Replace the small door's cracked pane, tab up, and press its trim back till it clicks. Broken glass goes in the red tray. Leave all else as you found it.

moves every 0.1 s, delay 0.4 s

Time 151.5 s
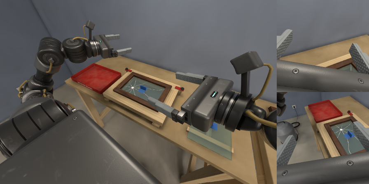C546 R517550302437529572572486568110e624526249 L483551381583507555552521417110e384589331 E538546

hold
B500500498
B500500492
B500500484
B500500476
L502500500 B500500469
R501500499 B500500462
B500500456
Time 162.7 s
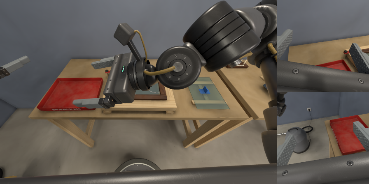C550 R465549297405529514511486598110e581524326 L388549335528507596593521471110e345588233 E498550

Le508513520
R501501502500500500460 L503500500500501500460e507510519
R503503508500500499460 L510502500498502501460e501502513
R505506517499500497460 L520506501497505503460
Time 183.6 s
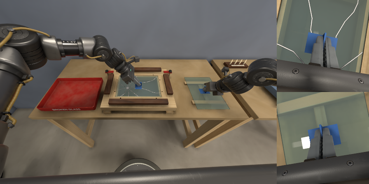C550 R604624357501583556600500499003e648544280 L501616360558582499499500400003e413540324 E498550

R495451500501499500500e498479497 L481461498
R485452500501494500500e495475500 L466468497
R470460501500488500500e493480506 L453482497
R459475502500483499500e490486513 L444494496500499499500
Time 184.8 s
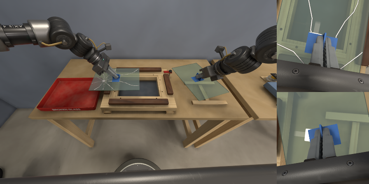C550 R580599358482583553595499533003e641531287 L467599358558581500499500400003e385527310 E498550

R455499500500481500500e479497522 L444499496
R455498500501481501500e477497522 L444499496500499500500
R455498501501481501500 L444499496
R455498500500481500500 L444499495e485504484
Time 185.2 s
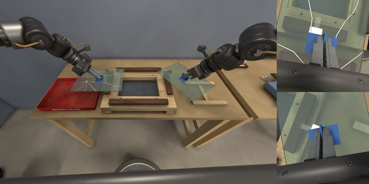C550 R561599359468583546582500557003e634529296 L444599357558582500500500400003e373526300 E498550

R455499500500480500500 L445499496
R455498500500480500500 L453499496
R456499500500481500500 L467499498
R456498500500481501500 L481499498
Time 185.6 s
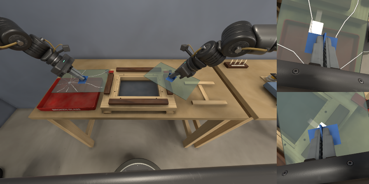C550 R543599359457583536564500577003e625528305 L422599355558582500501500400003e365526292 E498550

R456498500501481501500e465498519
R457499500501481501500e462497518
R457499500501481500500 L500498500
R462499499500483500500
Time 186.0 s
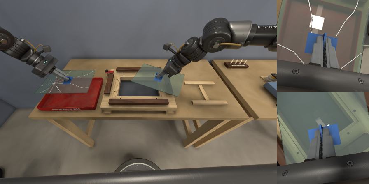C550 R525599360449583522540500591003e613528314 L403599354558581501501500400003e362527288 E498550

R470498499500487500500
R482498499500492500500
R493498499
hold
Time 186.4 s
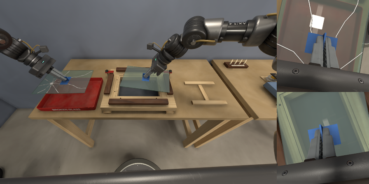C550 R507599360445583508514500599003e598527322 L401599354558582501501500400003e361527288 E498550

hold
R501499500500500501500
R500499500
hold
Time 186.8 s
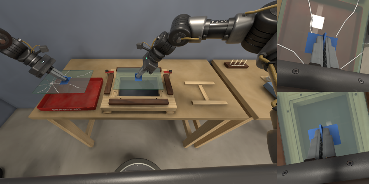C550 R498599360445583500501500600003e589527325 L401599354558582501501500400003e362526288 E498550

hold
hold
R501498499 L500498498
R501497498
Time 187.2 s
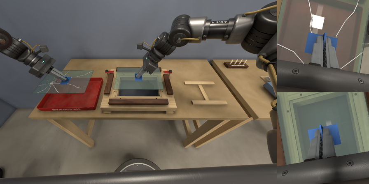C550 R498599360444583500501500600003e589528325 L401599354558582501501500400003e361526288 E498550

hold
L501498499
hold
hold
R501504500 L500505499
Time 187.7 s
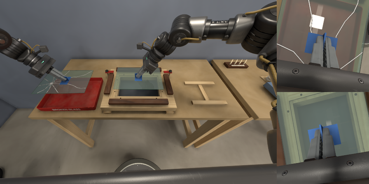C550 R498599360444583500501500600003e589527325 L401599354558582501501500400003e361526288 E498550

R501511500501500500500 L500514499
R501523500502500499500 L500529498
R502531501 L500540498
R502531501501500499500 L500545498
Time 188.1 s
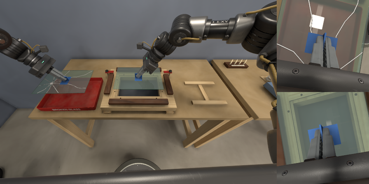C550 R498599360444583500501500600003e589527325 L401599354558582501501500400003e361526288 E498550

R502525501501500500500 L500542498
R501515500 L501531498
R501509499501500500500 L500519498
R498503499 L500510499
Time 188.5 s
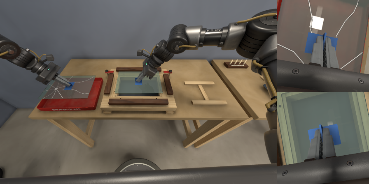C550 R499609360445583502501499600003e589532326 L401612353558582500501500400003e360532289 E498550

R496501498 L500509499
R497501497500500501500 L500508500
R499501495500500501500 L500506500
R500501495499500501500
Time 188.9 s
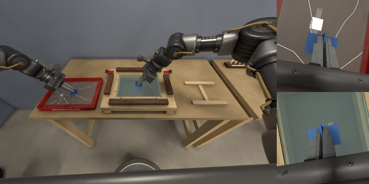C550 R499615361445584503501498600003e588537327 L401624353558582501501500400003e360540291 E498550

R501502496498500500500 L500500499
R501502499498500500500
R502501500
L500499499
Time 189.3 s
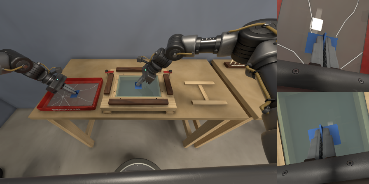C550 R498616360444583502501498600003e588538327 L401627353558582500501500400003e360542291 E498550

hold
R501500501
hold
hold
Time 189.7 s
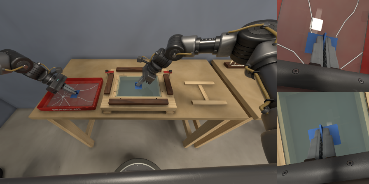C550 R498616360444583501501500600003e588538328 L401627353558582501501500400003e360542292 E498550

hold
R500501500500500500528 L501500500500500500528
hold
hold
R500500500 L500500500
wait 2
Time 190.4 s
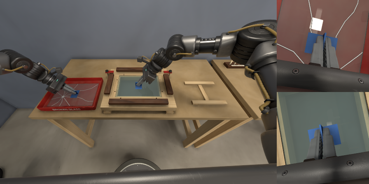C550 R498616360444583501501500600011e588538328 L401627353558582501501500400007e360542292 E498550

R500498500 L500498500
R500492500 L500492500
R501483500 L500483500
R503470499500503500500 L501468499
R507462500500507500523e511473491 L502455500500498500523
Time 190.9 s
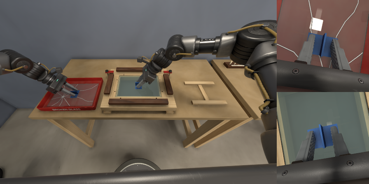C550 R498617360444583501501500600031e588539328 L401627353558582501501500400031e360542292 E498550

R512466500500513500500 L509450501500493500500
R516478500500516500500 L516455502500488500500
R517487501500518500500 L521466504500484500500
R518491502500519500500 L524477505499482500500
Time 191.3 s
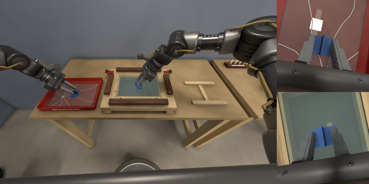C550 R499610360444583501502500600031e589535327 L401621353558582501501500400031e360539290 E498550

R518493502500519500500 L525486505499481500500
R518495501500518500500 L525490505500481500500
R518495501500518500500 L524492505500481500500
R519495501500519500500 L524493505500481500500
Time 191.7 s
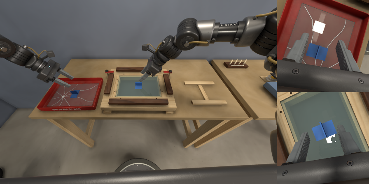C550 R504600361445583513522500597054e596528323 L406603354557582509516500401054e357532285 E498550

R519494501500519500500 L524494504500480499500
R519495501500518499500 L524494504500480499500e505494505
R518494501500518499500 L524494504500481500500
R518495500500518500500 L524493504500481500500
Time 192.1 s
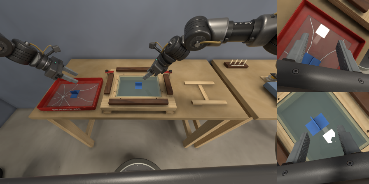C550 R511598361450583526547500589054e602526320 L416599356552582523541500409054e355533282 E498550

R519495500500519500500 L524494504500481500500
R520495500500519500500 L524494504500481500500
R519495500500519500500e497485495 L523494504500481501500
R519495500499518499500 L523494503500480501500
